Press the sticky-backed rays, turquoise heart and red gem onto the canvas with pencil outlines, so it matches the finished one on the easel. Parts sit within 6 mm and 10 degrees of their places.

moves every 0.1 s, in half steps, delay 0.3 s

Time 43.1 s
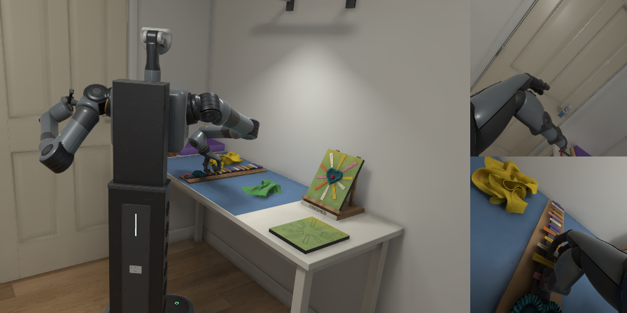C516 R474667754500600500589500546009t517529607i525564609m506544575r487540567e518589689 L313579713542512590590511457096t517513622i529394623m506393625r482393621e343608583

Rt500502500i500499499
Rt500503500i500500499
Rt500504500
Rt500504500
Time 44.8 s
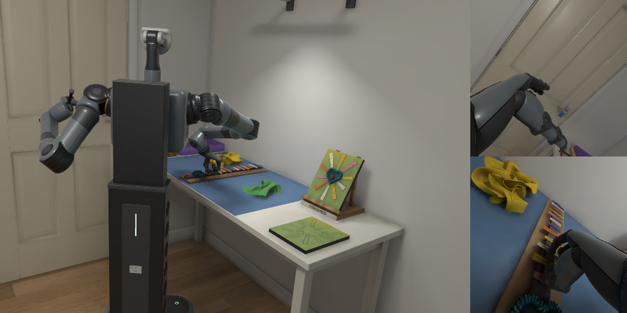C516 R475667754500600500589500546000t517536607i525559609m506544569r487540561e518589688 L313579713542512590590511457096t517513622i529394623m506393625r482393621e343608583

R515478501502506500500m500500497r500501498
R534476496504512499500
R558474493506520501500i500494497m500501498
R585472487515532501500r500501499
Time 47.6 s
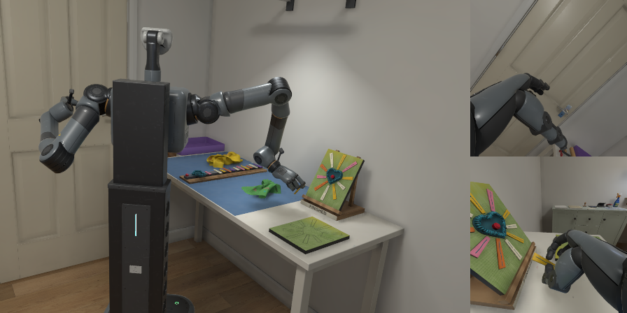C516 R580649652556582509539483409000t517536608i525559609m506545564r487542557e540536637 L313579713542512590590511457096t517513622i529394623m506393625r482393621e343608583

R547510391494504557500
R546514397499502549500
R543516408503498538500
R536520422504496528500
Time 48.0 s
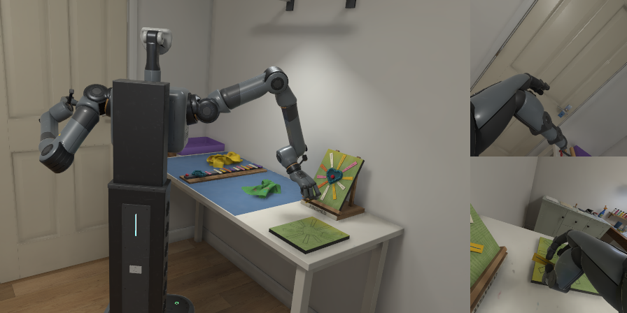C516 R588652626522598498538490408000t517536608i525559609m506545564r487542557e536528636 L313579713542512590590511457096t517513622i529394623m506393625r482393621e343608583

R528522442502496516500
R518524461
R506518482500498502500
R501510494
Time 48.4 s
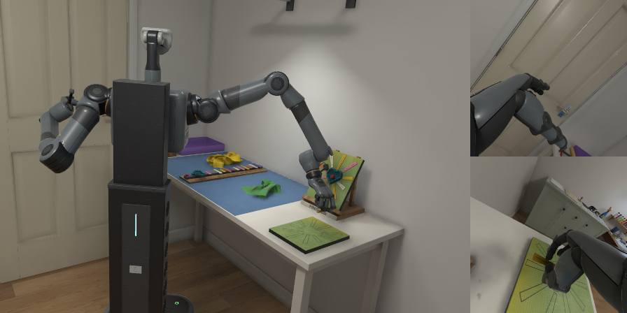C516 R596656609501600500541499409000t517536608i525559609m506545564r487542557e539533634 L313579713542512590590511457096t517513622i529394623m506393625r482393621e343608583

hold
hold
R500500500
hold
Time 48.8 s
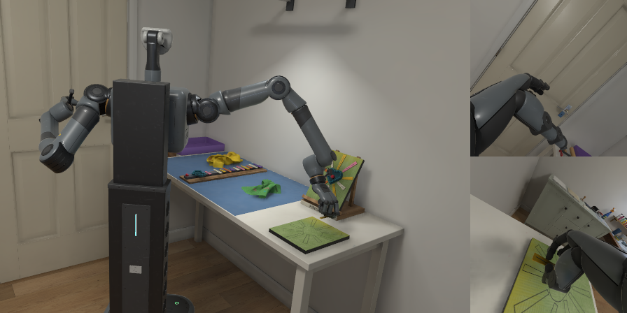C516 R597659607500600500541500409000t517536608i525559609m506545564r487542557e540535633 L313579713542512590590511457096t517513622i529394623m506393625r482393621e343608583

hold
R495542505
R490578508
R494566508
R500532502
R500512500
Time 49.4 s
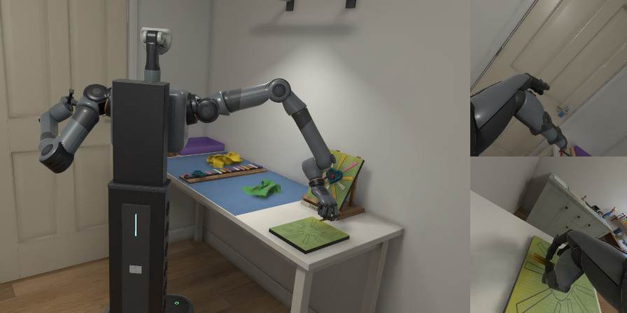C516 R596667608500600500541500409000t517536608i525559609m506545564r487542557e542542633 L312579713542512590590510457096t517513622i529394623m506393625r482393621e343608583

R496508499t501505498i500496499r500501500
Rt500502499i500499499r500501500
Rt500499500i500501500r500499500
Rt500498500r500499500
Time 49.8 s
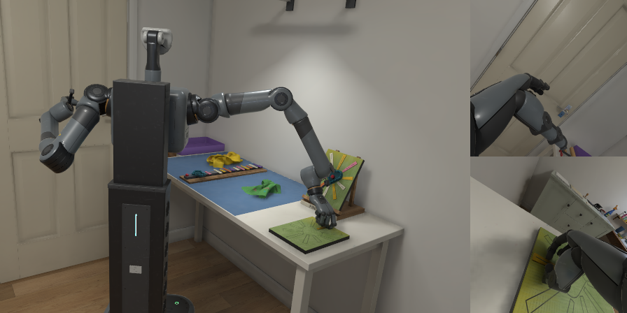C516 R596671608500600500541500409000t517536607i525559609m506545564r487542557e543546633 L312579713542512590590510457096t517513622i529394623m506393625r482393621e343608583

R500506500t500497500i500502500
Rt500496501i500503500
Rt500495501i500504500
Rt500495502i500505501
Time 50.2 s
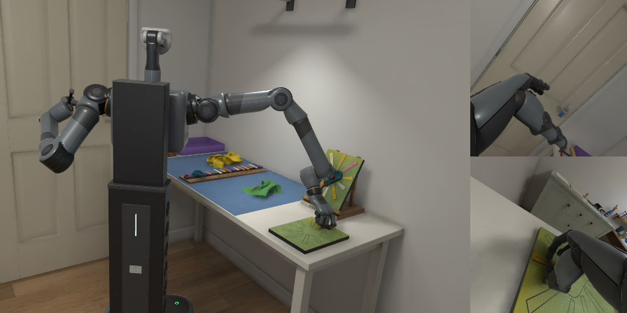C516 R596672608500600500541500409001t517535606i525560608m506545564r487542557e543546633 L313579713542512590590511457096t517513622i529394623m506393625r482393621e343608583

Rt500495502
Rt500495502
R500502502t500495502i500502501
R500494502t499495503
R498486502
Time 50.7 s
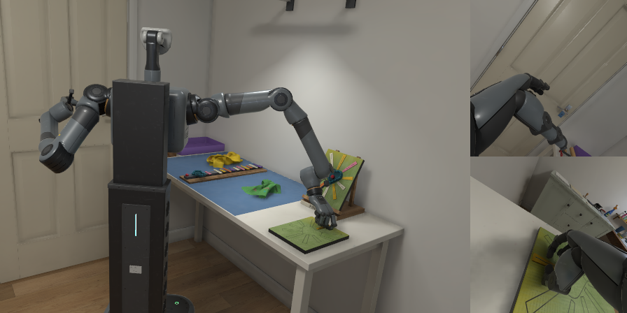C516 R596672608500600500541500409006t518532607i526564608m506545564r487542557e543546633 L313579713542512590590510457096t517513622i529394623m506393625r482393621e343608583

R500488500t500498501i500498500m500500501r500500501
R500494498t500501499m500499505r500499505
Rm500498507r500498506
Rt500504499i500498500m500499510r500499509
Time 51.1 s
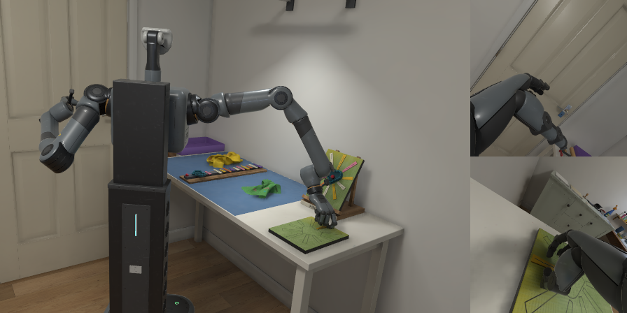C516 R596670608500600500541500409012t517528609i526565609m506545564r487542557e543544633 L313579713542512590590511457096t517513622i529394624m506393625r482393621e343608583

Rt500504499i500495500
hold
Rt500502500i500495500r500500501
Ri500495500
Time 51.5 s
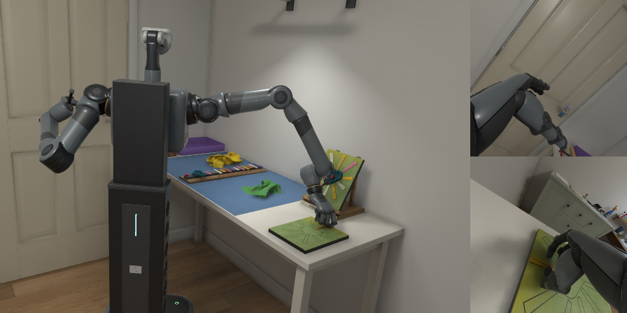C516 R596670608500600500541500409006t517531608i525562609m506544574r487540566e543544633 L313579713542512590590511457096t517513622i529394623m506393625r482393621e343608583

Rt500502500i500495500
Rt500503500i500495500
Rt500504500i500495500
Rt500504500
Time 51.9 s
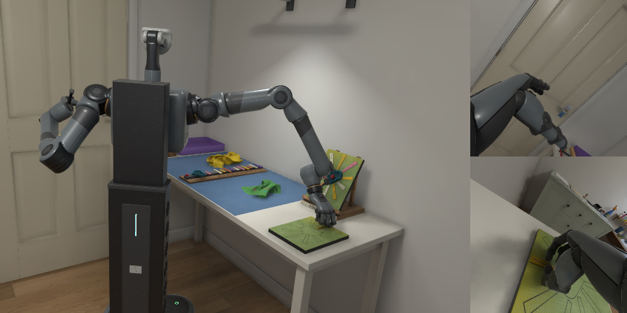C516 R596669608500600500541500409000t517533608i525556609m506544575r487540567e543544633 L313579713542512590590511457096t517513622i529394623m506393625r482393621e343608583

Rt500504500
Rt500504500i500499500
R497504497t500505500
R495508495t500500499
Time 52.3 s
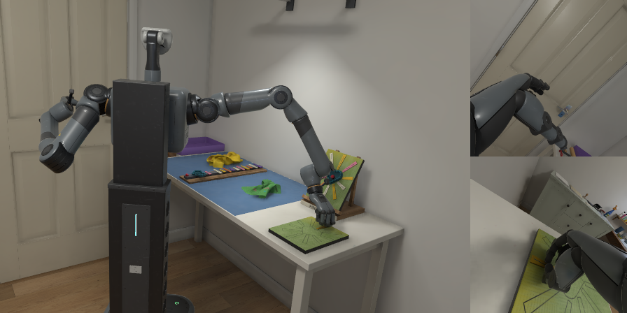C516 R596669608500600500541500409000t517537608i524551609m506544575r487540567e543544633 L313579713542512590590511457096t517513622i529394623m506393625r482393621e343608583

R497516497t501503498i500496498m500500499r500500499
R500522498i500497498m500500497r500500497
R498522500t501504499i500496498
Rt501506498i500494497m500500497r500500497
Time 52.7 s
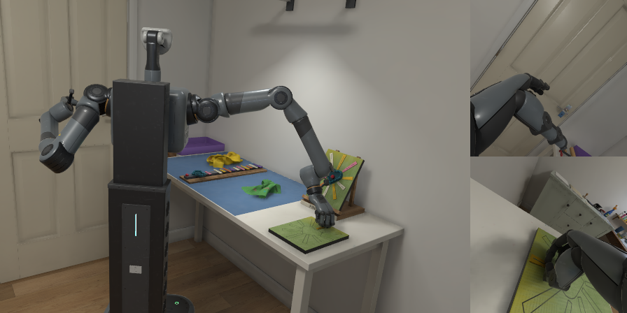C516 R596671607500600500541500409000t517539607i524551609m506544575r487540567e543545633 L313579713542512590590511457096t517513622i529394623m506393625r482393621e343608583

Rm500500497r500500497
Rm500500497r500500497
R498518502m500500497r500500497
R498504500
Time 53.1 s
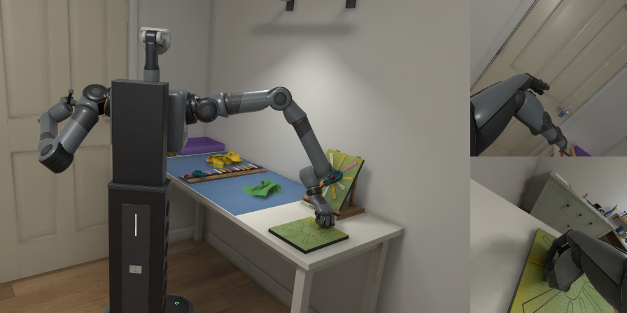C516 R596671607501600500541500409000t517539606i524550608m506544571r487540563e543546633 L312579713542512590590510457096t517513622i529394623m506393625r482393621e343608583

R497490503i500495498m500500498r500500498
R494478508t501501499i500500499m500499500r500500501
R487470517500502498500t500493502i501509500m500500504r500500504
R471468535498504492500t500488502i502515501m500500506r500500506
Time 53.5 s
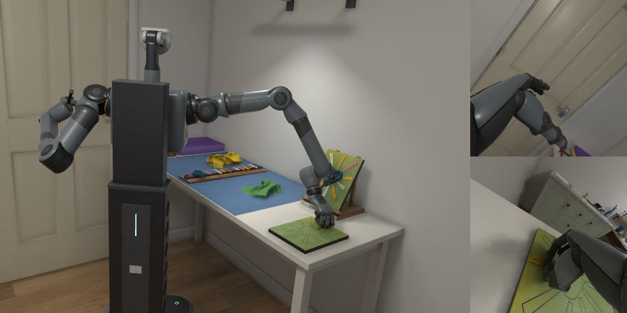C516 R595670607500600500541500409000t517539607i524550608m506544568r487540560e543544633 L313579713542512590590511457096t517513622i529394623m506393625r482393621e343608583

R457468555497506486500t499488502i501514501m500500506r500500505
R448472577498508474500t500492501r500500503
R441476593499510459500t500497499
R439478604505510448500
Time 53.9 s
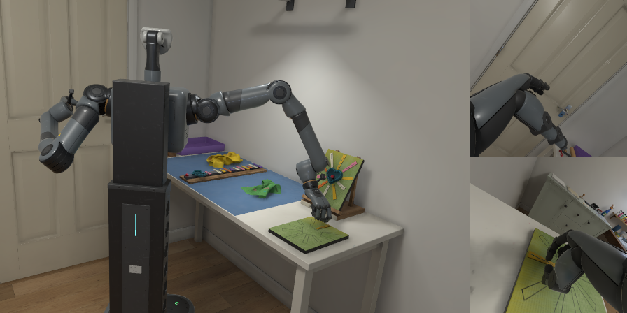C516 R590664614506600499539497408007t517530609i525563609m506544573r487540565e541537634 L313579713542512590590511457096t517513622i529394623m506393625r482393621e343608583

R442480607510512442500
R443484611519512447500
R444488617528510453500
R449488618534510470500
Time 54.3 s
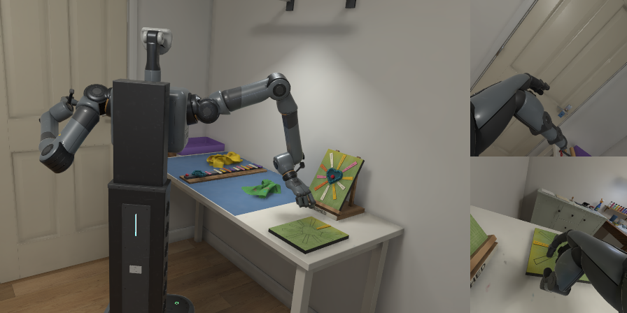C516 R578658635539592500529488405011t517527608i526566609m506543575r487540566e540535636 L313579713542512590590511457096t517513622i529394623m506393625r482393621e343608583

R449488620536510488500
R453490619535510500500
R454492621537510510500
R456492621536510514500
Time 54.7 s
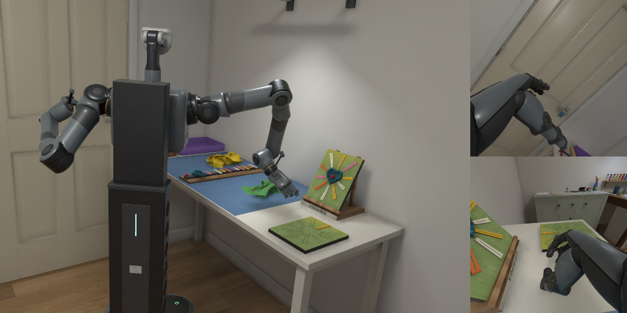C516 R568654661560579516520505402012t517527608i526566609m506543575r487540566e542542638 L313579713542512590590511457096t517513622i529394623m506393625r482393621e343608583

R453494619537510518500
R451494618535510521500
R448494616536512523500
R446498615534514525500e504530526
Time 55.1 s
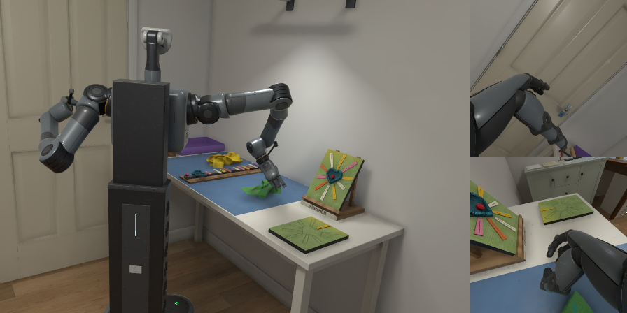C516 R558652687554578532510532406012t517527608i526566609m506543575r487540566e543546641 L313579713542512590590511457096t517513622i529394623m506393625r482393621e343608583

R440500614533516527500
R434500609531518530500
R430502606530518532500
R424502599525520537500
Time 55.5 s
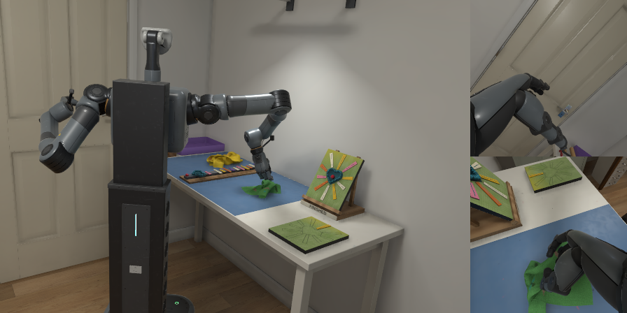C516 R546651713545577546492554416012t517527608i526566609m506543575r487540566e544553646 L313579713542512590590511457096t517513622i529394623m506393625r482393621e343608583

R419504594514522542500
R416504589498524546500
R414506581480526550500
R410506574470530548500
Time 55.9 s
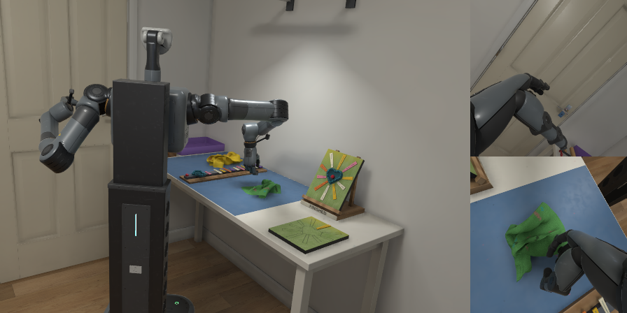C516 R529651735531579552463561430012t517527608i526566609m506543575r487540566e543565654 L313579713542512590590511457096t517513622i529394623m506393625r482393621e343608583

R406508566462532541500
R399512560458532532500
R395514552460534523500
R399518543469534515500
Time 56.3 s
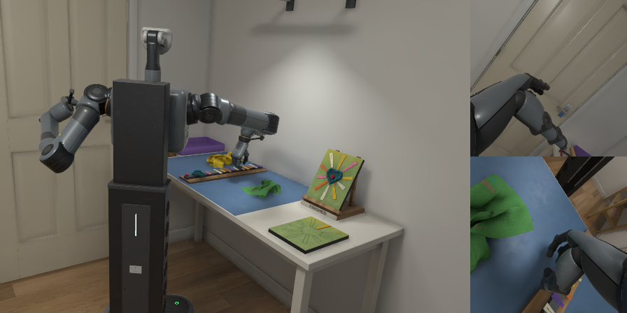C516 R509653750510595528432527432012t517527608i526566609m506543575r487540566e533581674 L313579713542512590590511457096t517513622i529394623m506393625r482393621e343608583

R413520532479530507500
R431522520488522503500
R449522511496516501500
R469520507500510500500
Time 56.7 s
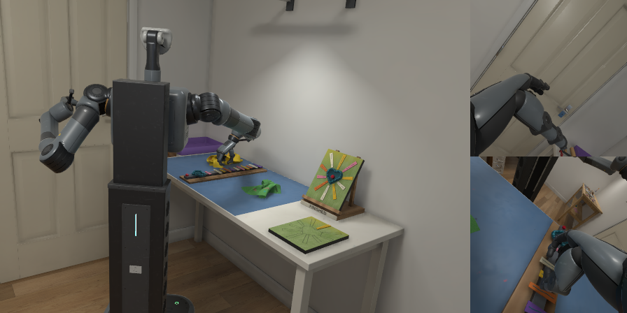C516 R487657758501600502415502447012t517527608i526566609m506543575r487540566e514589692 L313579713542512590590510457096t517513622i529394623m506393625r482393621e343608582

R486514503
hold
R502502500
hold
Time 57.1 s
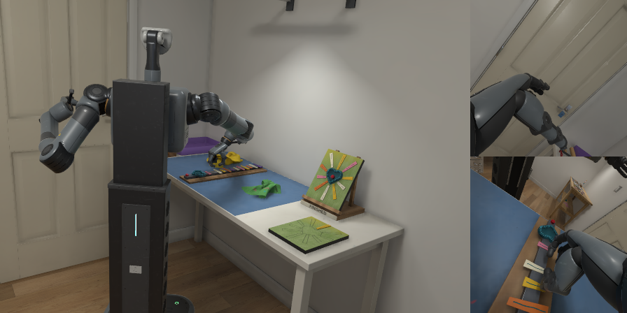C516 R479661760500600500411500454012t517527608i526566609m506543575r487540566e510591694 L313579713542512590590511457096t517513622i529394623m506393625r482393621e343608583

hold
R500500500
hold
R500502500
R505512503
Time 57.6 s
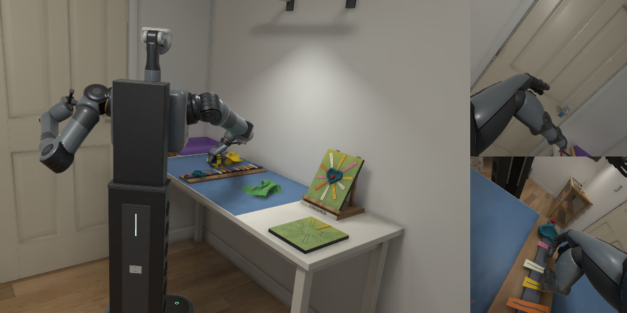C516 R479661760500600500411500454012t517527608i526566609m506543575r487540566e510591693 L313579713542512590590511457096t517513622i529394623m506393625r482393621e343608583

R509524504
R507526503
R502520502
R502514502
R500512500
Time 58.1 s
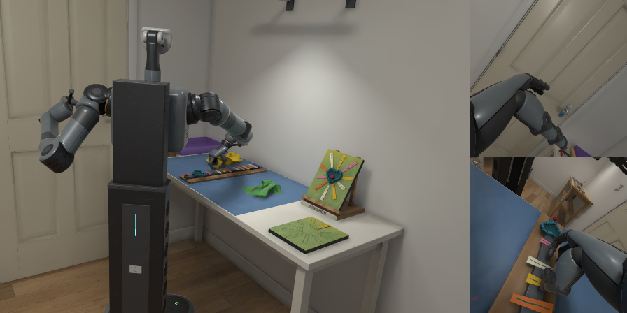C516 R480665761500600500411500454012t517527608i526566609m506543575r487540566e507592695 L313579713542512590590511457096t517513622i529394623m506393625r482393621e343608583

hold
hold
Rt500499500
Rt500504500i500496500
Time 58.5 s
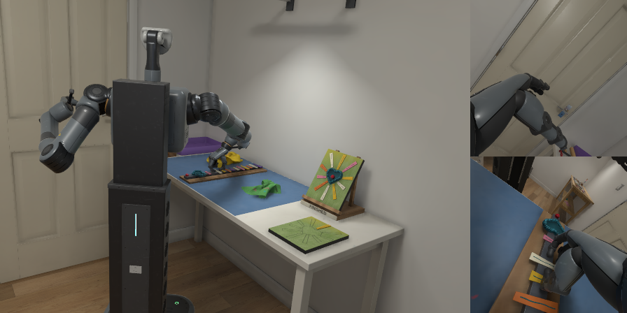C516 R480667761500600500411500453011t517527607i526566609m506543575r487540566e506593695 L313579713542512590590511457096t517513622i529394623m506393625r482393621e343608583

Rt500505500i499495500
Rt500504500
Rt500502500i499495500
Rt500501500i500495500
Rt500501500i500495500
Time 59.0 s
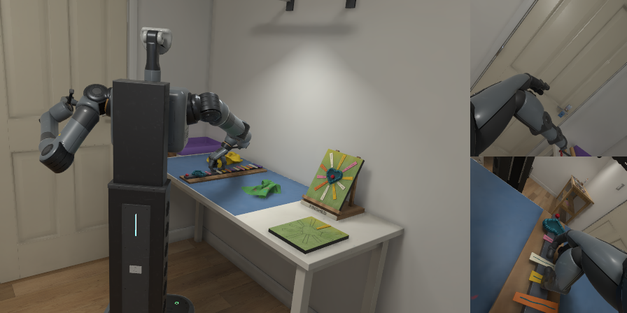C516 R480667761500600500411500453005t517531607i525561609m506543575r487540566e506593695 L313579713542512590590511457096t517513622i529394623m506393625r482393621e343608583

Rt500502500i500495500
Rt500503500i500500501
Rt500504500i500501500
Rt500500499i500499499
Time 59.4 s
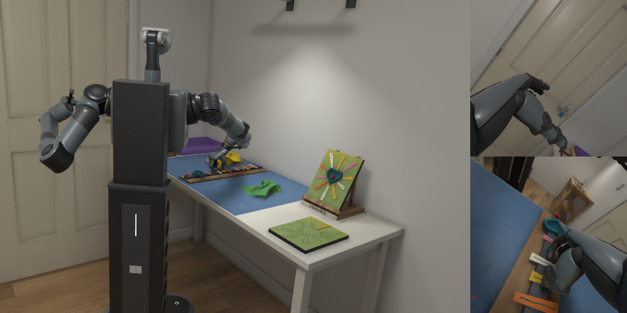C516 R480667761500600500411500453002t517532607i525556609m506543575r487540566e506593695 L313579713542512590590511457096t517513622i529394623m506393625r482393621e343608583

Rt501502499i500496498m500500499r500500499
R500502500i499494498m500500497r500500497
Ri500495498
Rt501503499m500500497r500500497
Rm500500497r500500497
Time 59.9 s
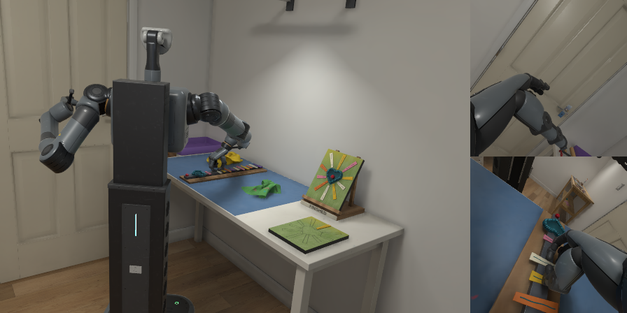C516 R480667761500600500411500453000t517534607i525557609m506544574r487540566e506593695 L313579713542512590590511457096t517513622i529394623m506393625r482393621e343608583

Rt501504498m500500497
Rt501505498i500494497m500500497r500500497
R502500502
R502492500t501506498m500500497r500501497
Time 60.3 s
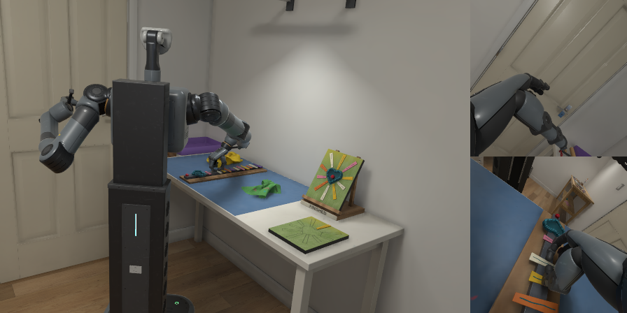C516 R480667761500600500411500453000t517533607i525556609m506544570r487540562e506593695 L313579713542512590590511457096t517513622i529394623m506393625r482393621e343608583

R504482499500502500500
R505476497500504502500
R517472492502510502500t501506497m500500497r500501498
R536466486504524501500
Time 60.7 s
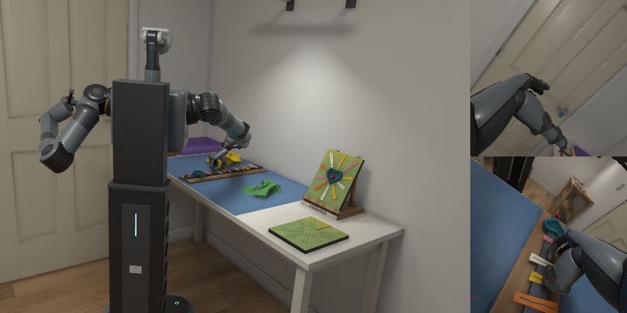C516 R481666761501600500411501454000t517533608i525556609m506544567r487541559e508593694 L313579713542512590590511457096t517513622i529394623m506393625r482393621e343608583

R558464477510536500500
R578466464522546499500m500501499r500501499
R591470457533554499500
R590474453541556499500
